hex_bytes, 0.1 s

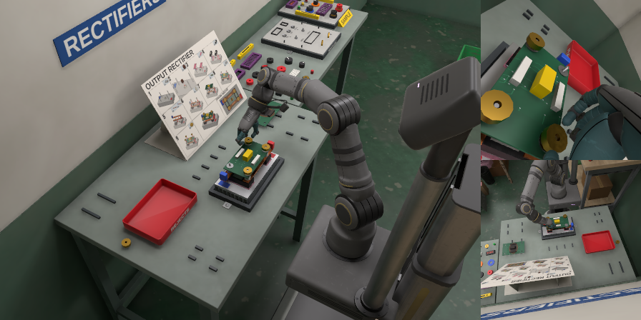R 25 927 1011, 0 100 1, -73 1 -69, 20, tips 13 17 90, 14 63 92, 6 36 62. Base. Camera 1032, 0 71 71, 100 0 0

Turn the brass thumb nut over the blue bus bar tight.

80F80B8018147EC54FBEB800800800800800800800800800800800800
